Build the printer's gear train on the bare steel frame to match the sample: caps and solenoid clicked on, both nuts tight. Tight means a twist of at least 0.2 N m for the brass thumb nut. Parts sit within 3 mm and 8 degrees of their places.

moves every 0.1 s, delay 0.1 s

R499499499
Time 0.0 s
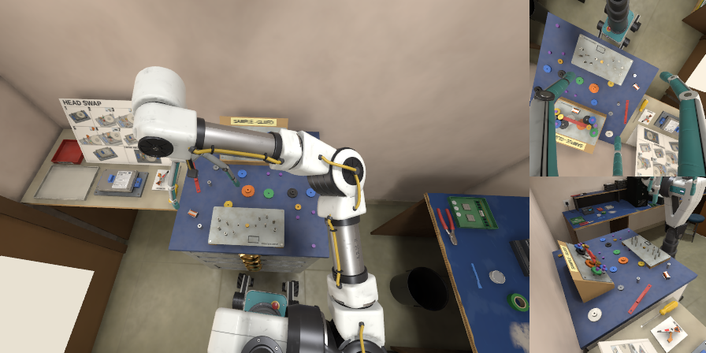C563 R462642320500600500401500513175t500404700i583548700m417548700e543610307

R501506502500501500500t500506500i495497500m505497500e506498500
R506516507500504500500t500512500i490494500m510494500e516493498
R512530514500506500500t500512500i490494500m510494500e526490497
R517541521500506500500t500511500i491495500m509495500e532489495
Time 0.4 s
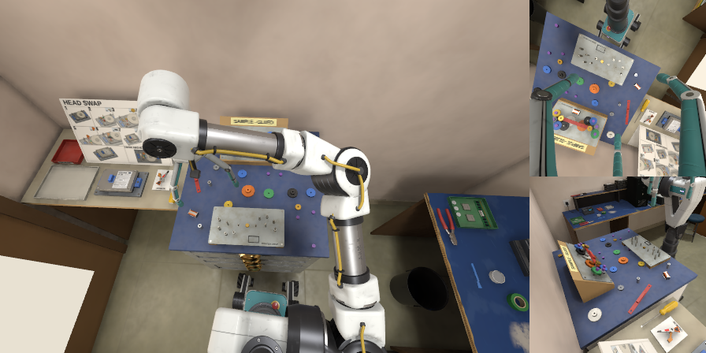C563 R464647323500600500401500517157t500415700i574542700m426542700e548608307

R520549525500506500500t500511500i490495500m510495500e532492496
R521552526500506500500t500511500i490495500m510495500e529502501
R521552526500507500500t500511500i491495500m509495500e526515508
R521552526500507500500t500511500i491494500m509494500e524523512
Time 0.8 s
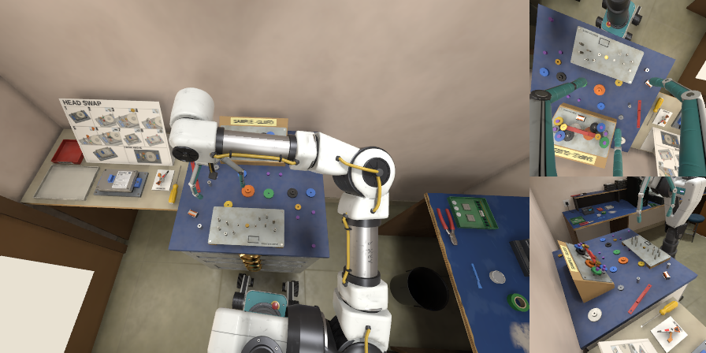C563 R471665332500600500403500524130t500429700i562536700m438536700e558607307

R520553526500507500500t500511500i491494500m509494500e522527513
R520553526501507500500t500511500i490494500m510494500e521528512
R520553526501506500500t500511500i490494500m510495500e520529511
R520553526501506500500t500511500i490494500m510494500e518533512
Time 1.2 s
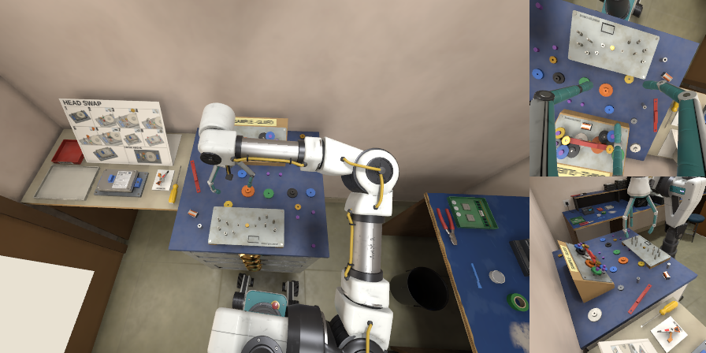C563 R479684342500600500405500532101t500444700i550529700m450529700e565617311

R519549525500506500500t500511500i490494500m510494500e518536511
R517545522500506500500t500512500i490494500m510494500e514531509
R512532515501505500500t500512500i490494500m510494500e509521506
R507517508t500512500i489494500m510494500e506512503
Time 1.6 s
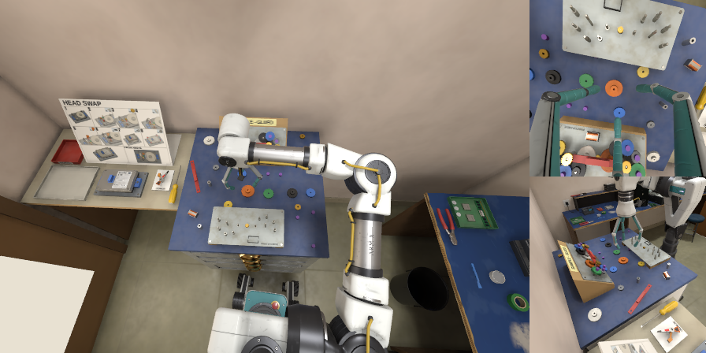C563 R485700350500600499408500539072t500459700i537521700m463522700e570627314

Rt500512500i489494500m511494500e503505501
Rt500513500i489494500m511494500
Rt500506500i490494500m511494500
Rt500506500i495497500m505497500
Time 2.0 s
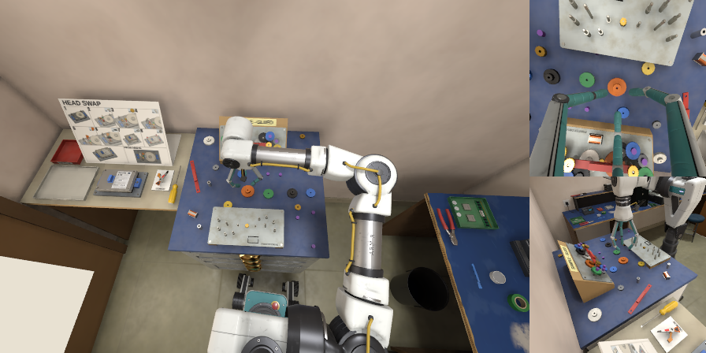C563 R486701350500600500408500540041t500474700i524514700m476514700e570628314

Rt500503499i498499499m502499499
R498499499t500509498i492496498m507496498
R497498498t500501500i498499500m502499500
Rt500498501
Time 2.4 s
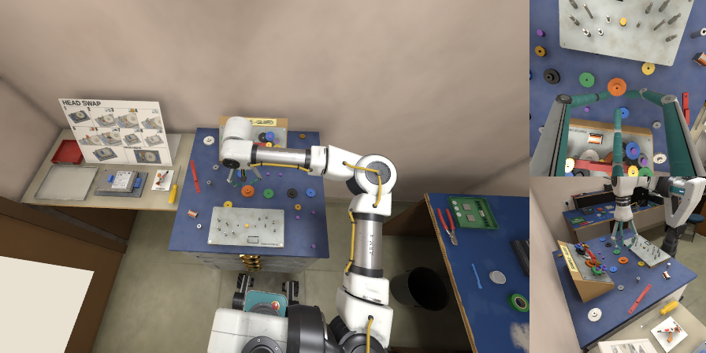C563 R486701350500600500408500540027t500481698i517510699m482510699e570628314

Rt500496501
hold
hold
R499508499
R499519499
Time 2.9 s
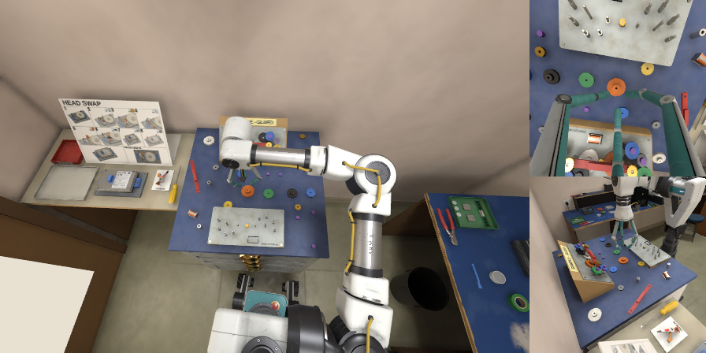C563 R485702350500600501408500540033t500477700i519511700m480511700e570628314

R500533499
R500540500
R500538500
R500533499500501500500e499516504
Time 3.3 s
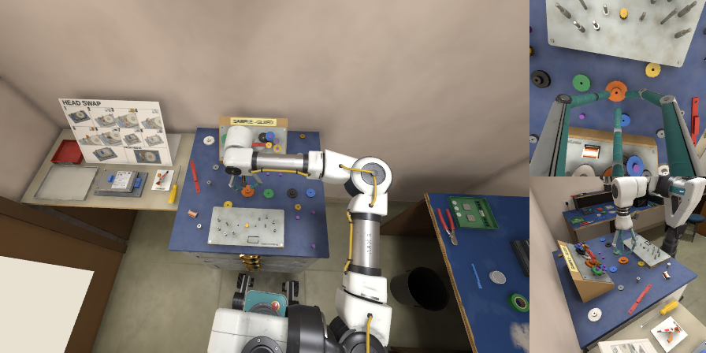C563 R486714350500600500408500540033t500477700i519511700m480511700e571635316

R499526499
R499520499
R499513499
R499506499
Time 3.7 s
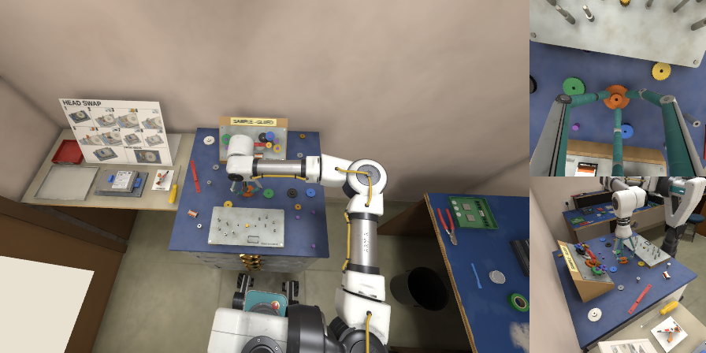C563 R486723350500600500409500541033t500477700i519511700m480511700e571639317

hold
Ri501501500
Rm499501500
Rt500503500i498499500m502499500
R500499499t500505500i496498500m504498500
R500498499
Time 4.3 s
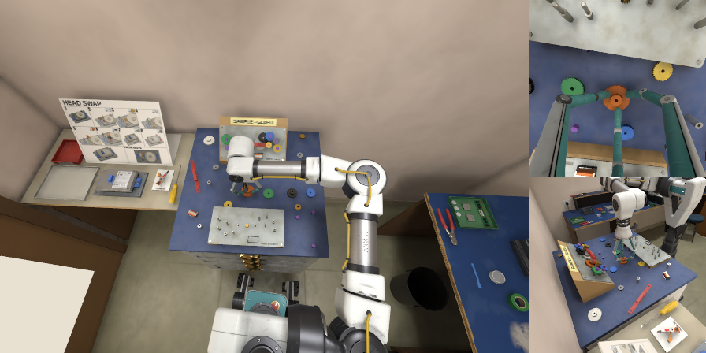C563 R486723351500600500409500541029t500479699i518511699m482511699e571639317

Rt500505500i496498500m504498500
Rt500505500i496498500m504498500
Rt500505500i496498500m504498500
Rt500501500i496498500m500499500
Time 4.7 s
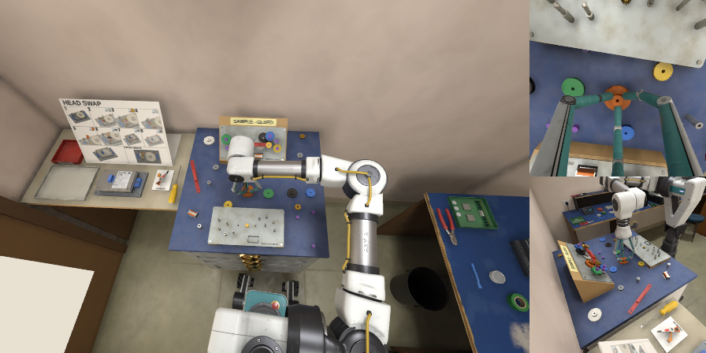C563 R486723350500600500409500541020t500484700i514508699m486509700e571639317

Rt500502499i499499499m502498499
Rt500506498i494496497m507495497
Rt500511496i490493495m513493495
Rt500509497i491494497m510494496
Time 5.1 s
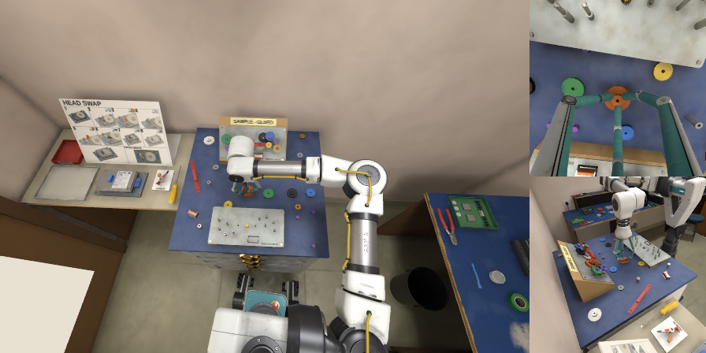C563 R486723350500600500409500541017t500485699i512508699m486509699e571639317

hold
R499497498t500507498m509493497
R498487495
R497476489
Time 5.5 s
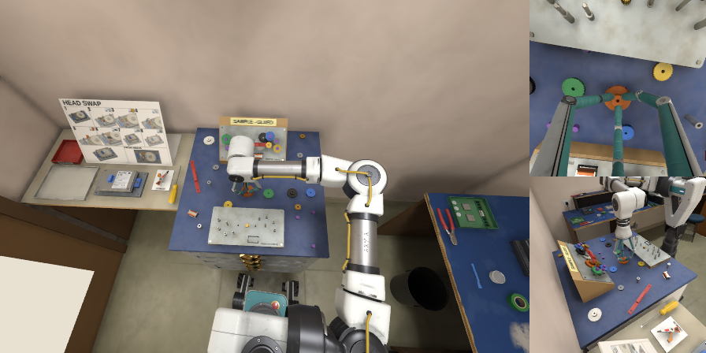C563 R486722350500600500409500541017t500485699i513508699m487509699e571638316

R493470473
R490472456
R488478444e500479494
R487484439
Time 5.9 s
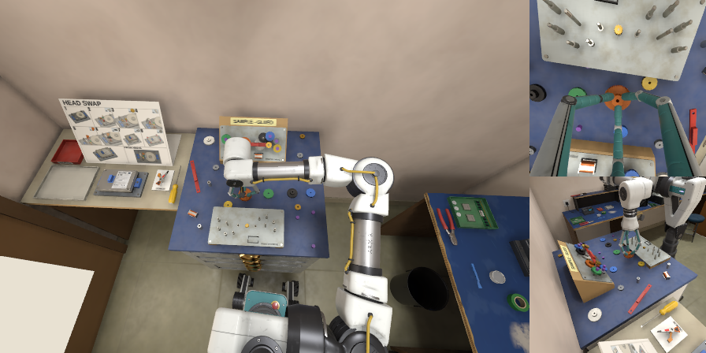C563 R483712337500600501409499541017t500485699i512508699m487509699e572632315

R486488437
R486492438t500509497i490494496m510492496
R488498448
R491505462i490493496m511492496
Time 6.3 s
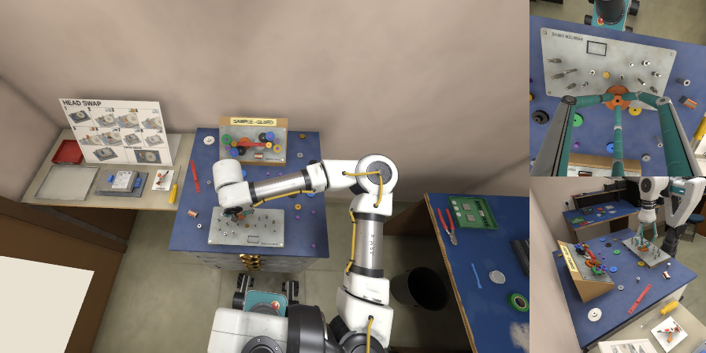C563 R479709317500600501409499541017t500485699i512508699m487508699e570627314

R494506479
hold
R499500497
hold
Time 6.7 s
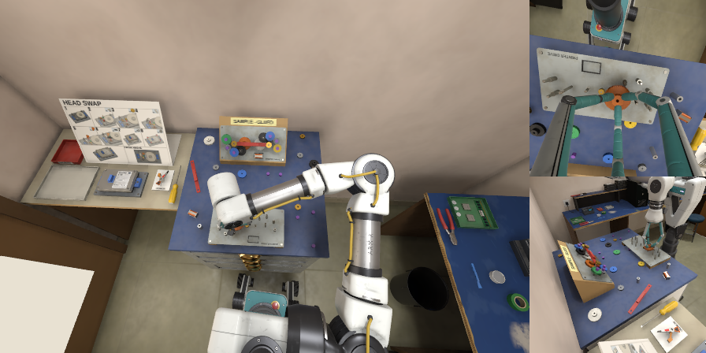C563 R478711311500600500409500541017t500485699i512508699m487508699e569627314

hold
R500501499
R501502499
R501504499
